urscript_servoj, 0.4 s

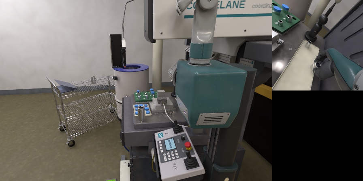R joints -48 4 103 99 44 -71 6, -201 -626 82, 0 0 -100, -10 -100 0, 17, tips 15 32 124, 24 65 125, 6 64 125, -10 40 61, -21 40 55. Torso joints 788. Base. Camera 293 559 610, -2 -93 -36, -100 3 -3
servoj([-0.8294, 0.0664, 1.7924, 1.7244, 0.7668, -1.2338, 0.1094])
rq_move(209)
set_thumb([0.015, 0.032, 0.124])
set_index([0.024, 0.065, 0.125])
set_middle([0.006, 0.064, 0.125])
set_ring([-0.010, 0.040, 0.061])
set_little([-0.021, 0.040, 0.055])
set_torso([0.788])
set_base([0.000, 0.000, 0.0000])

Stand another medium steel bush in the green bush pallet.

servoj([-0.8032, 0.2092, 1.8101, 1.7639, 0.7140, -1.3874, 0.1640])
rq_move(247)
set_thumb([0.016, 0.046, 0.119])
set_index([0.023, 0.057, 0.123])
set_middle([0.005, 0.056, 0.122])
set_ring([-0.010, 0.041, 0.057])
set_little([-0.021, 0.041, 0.052])
set_base([0.000, 0.000, -0.0002])
